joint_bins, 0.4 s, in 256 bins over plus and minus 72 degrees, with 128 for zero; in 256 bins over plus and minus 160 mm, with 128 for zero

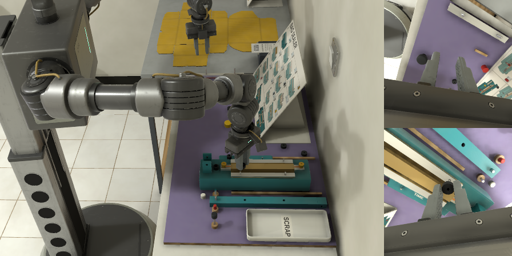R joints 101 23 -123 84 -63 13 -162, 589 -241 930, 0 0 -100, -73 -68 -1, 20. L joints -60 143 40 107 -54 14 70, 511 340 985, 0 0 -100, 99 11 0, 28. Torso joints 771. Base. Camera 428 -1270 1973, 1 76 -65, 100 -6 -6

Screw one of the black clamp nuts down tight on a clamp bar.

127 128 127 128 129 127 126 0 128 128 128 128 128 128 128 66 128 128 128 128
